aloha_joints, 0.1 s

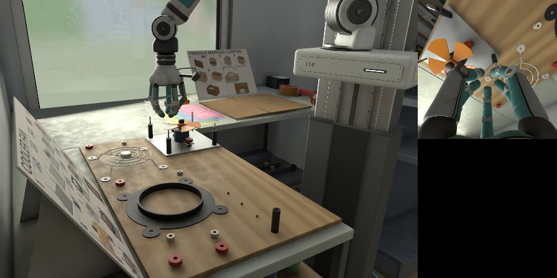R joints 44 40 102 0 38 -17, 447 -377 973, 0 -1 -100, 89 -45 0, 29, tips 0 -22 147, 21 -7 147, 13 18 147, -13 18 146, -21 -7 147. Torso joints 809. Base. Camera 1072 445 1243, -66 -67 -33, -71 70 1
[0.770, 0.703, 1.774, -0.008, 0.659, -0.302, 0.18, 0.000, -0.022, 0.147, 0.021, -0.007, 0.147, 0.013, 0.018, 0.147, -0.013, 0.018, 0.146, -0.021, -0.007, 0.147, 0.809, 0.000, 0.000, 0.000]

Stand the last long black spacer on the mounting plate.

[0.685, 0.660, 1.868, 0.008, 0.612, -0.202, 0.18, 0.000, -0.022, 0.147, 0.021, -0.007, 0.146, 0.013, 0.018, 0.147, -0.014, 0.019, 0.146, -0.021, -0.007, 0.146, 0.809, 0.000, 0.000, 0.000]
